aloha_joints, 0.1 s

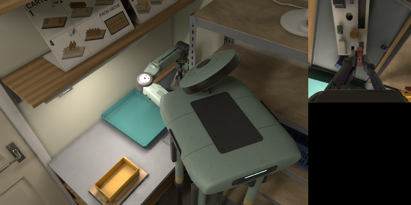R joints -36 105 85 98 -106 -93 -26, 720 -131 114, 0 0 -100, -60 -80 0, 16. Torso joints 618. Base. Camera -563 380 1300, 68 -15 -71, -30 -95 -9
[-0.621, 1.832, 1.482, 1.705, -1.844, -1.626, -0.460, 0.14, 0.618, 0.000, 0.000, 0.000]

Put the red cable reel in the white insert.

[-0.591, 1.828, 1.489, 1.686, -1.830, -1.622, -0.444, 0.09, 0.618, 0.000, 0.000, 0.000]
